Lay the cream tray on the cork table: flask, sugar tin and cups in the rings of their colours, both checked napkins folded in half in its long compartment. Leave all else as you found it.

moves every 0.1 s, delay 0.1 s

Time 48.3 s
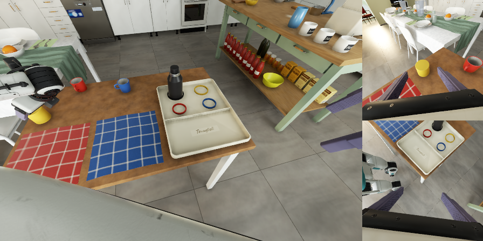C552 R588563299476595518561500580128e633516220 L360594344425562523529500596100e368532269 E514552

L490509503500499501500
L481517506
L474522508
L471523509
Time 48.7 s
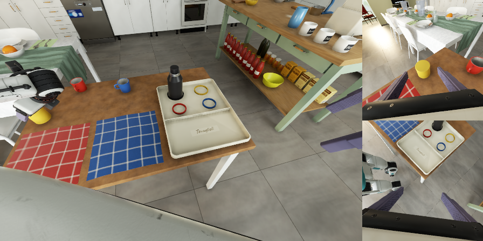C552 R588563299476595518561500580128e633516220 L354599346424561522528500596100e368532270 E514552

L472522508
L476520508
L481516506
L486512504500500500460
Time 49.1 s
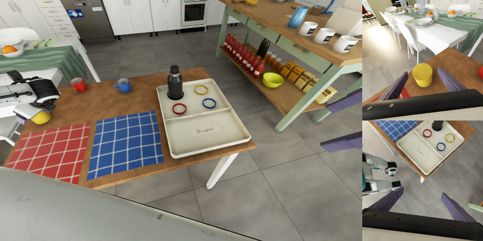C552 R588563299476595518561500580128e633516220 L342608349424561522528500596100e369533272 E514552

L492507503500500500460
L497503501500500500460
L499500500
L499500500500500500460
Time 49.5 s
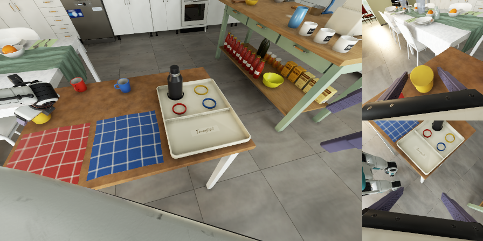C552 R588563299476595518561500580128e633516220 L339611350424561522528501596086e370533273 E514552

L500500500500500500469
hold
hold
L500498500
L500487500
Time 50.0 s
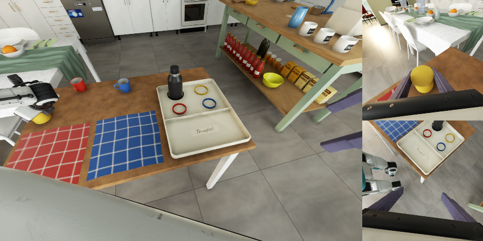C552 R588563299476595518561500580128e633516220 L339611350424561522528501596063e369533273 E514552

L500475501
L500471500
L500474499500500500500
L500484500
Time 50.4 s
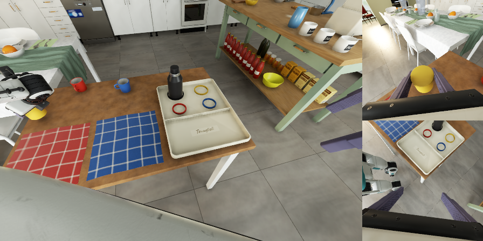C552 R588563299476595518561500580128e633516220 L339601350424561522528500596063e368533268 E514552

hold
hold
hold
L501484503
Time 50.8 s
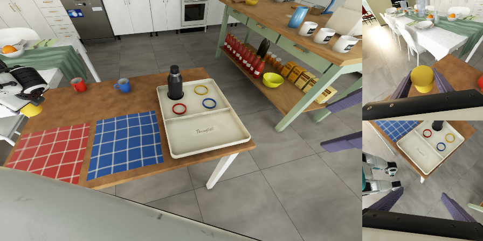C552 R588563299476595518561500580128e633516220 L339598350424561522528501596063e368533268 E514552

L502468507500501500500
L505459510500502500500
L508454511500503500500
L515452513500504500500
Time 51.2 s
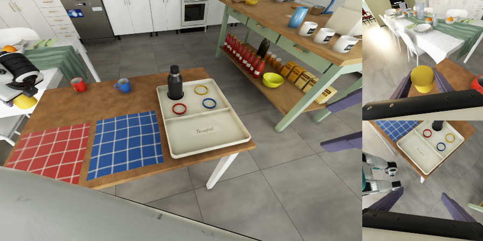C552 R588563299476595518561500580128e633516220 L340587353425562523530500595063e367532267 E514552

L522453515501505500500
L528456517501506501500
L534460518500507501500
L540467518500509500500
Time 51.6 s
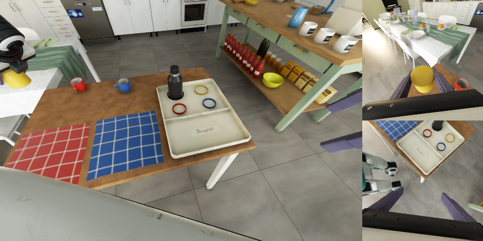C552 R588563299476595518561500580128e633516220 L351564360427561531539500592063e369528273 E514552

L544473518500510500500
L548479518500510500500
L551483517500510500500
L552489516500510500500
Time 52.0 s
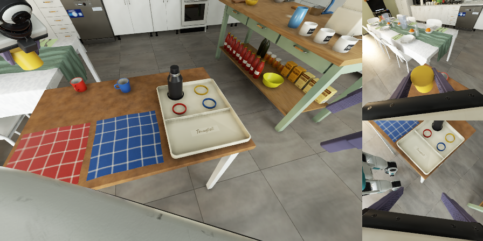C552 R588563299476595518561500580128e633516220 L371553368433561541552500585063e374523282 E514552

L553492516500511500500
L554496516500511500500e517488521
L554498515500511500500e518489521
L555499514500511500500e519492521
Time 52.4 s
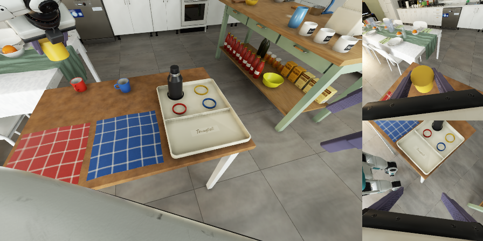C552 R588563299476595518561500580128e633516220 L395550375440561551565500576063e382519291 E514552

L555502513500511500500e521492521
L555502514500511499500e522493520
L554502514500511499500e525492520
L555502514500511500500
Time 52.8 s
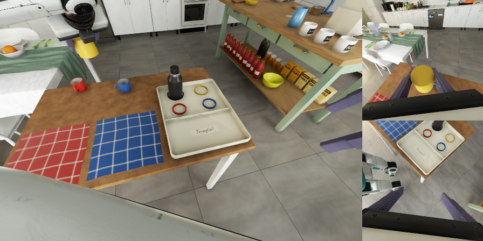C552 R588564299476595518561500580128e633516220 L419551381449562560577500564063e392515301 E514552

L555501513501511500500
L555501513500511500500
L555502513500511500500e529496516
L555502513500511499500e529495514
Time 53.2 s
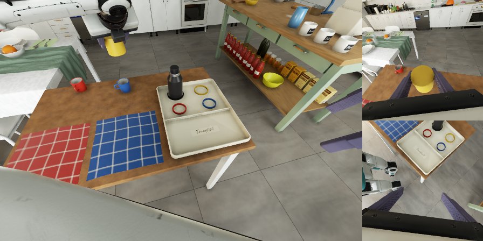C552 R588563299476595518561500580128e633516220 L444552387460561568586501551063e406514309 E514552

L555501513501511499500e530497513
L555501513500511500500e531499512
L556502513500512500500e533500511
L556502512501511500500e532501509
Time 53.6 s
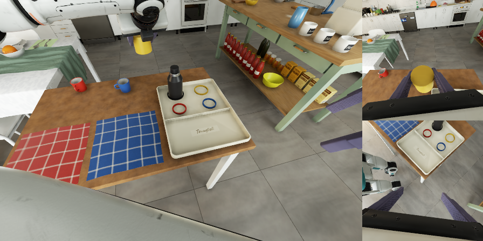C552 R588563299476595518561500580128e633516220 L468553393471562573593501536063e420513315 E514552

L555502512501511500500e534502508
L555503512500511500500e534502506
L555505512500511500500
L554508512501511499500
